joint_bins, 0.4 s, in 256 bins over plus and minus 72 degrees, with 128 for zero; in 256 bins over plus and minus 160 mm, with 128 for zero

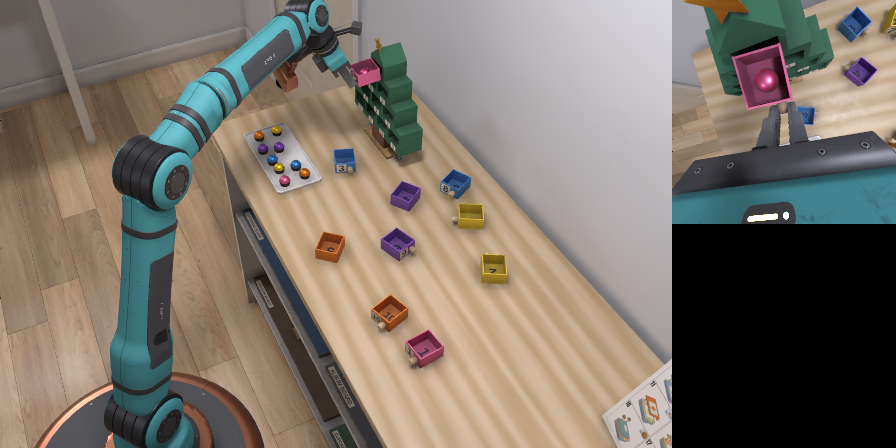R joints -18 15 75 -18 69 -137, 872 193 241, 42 -16 -89, -37 -93 -1, 12. Base. Camera -168 -968 1322, 45 54 -71, 75 -67 -3

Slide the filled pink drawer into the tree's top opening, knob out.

129 129 126 129 128 126 0 128 128 128
